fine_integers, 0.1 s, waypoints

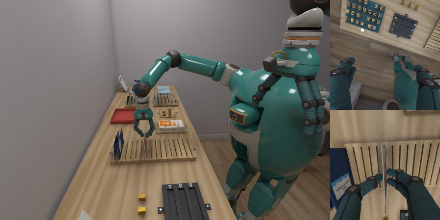R 533 -220 103, -2 0 -100, -97 25 2, 8, tips 0 -13 145, 12 12 146, -12 11 147. L 328 292 407, 0 0 -100, 0 -100 0, 126, tips 0 75 145, 12 -74 147, -12 -74 147. Base. Camera 707 560 580, -31 -86 -40, -94 34 0
53270,-21961,10267,19097,-24704,-197,761,0,-1307,14503,1152,1180,14631,-1151,1148,14663,32762,29193,40682,31415,8,8,12610,0,7515,14544,1152,-7406,14654,-1152,-7406,14654,0,0,0

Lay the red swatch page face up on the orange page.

53370,-21966,10008,19018,-24860,-115,641,0,-1111,14502,1152,985,14629,-1151,914,14669,32727,29163,40759,31420,-1,2,12610,0,7515,14544,1151,-7406,14654,-1152,-7406,14654,-36,-24,-4
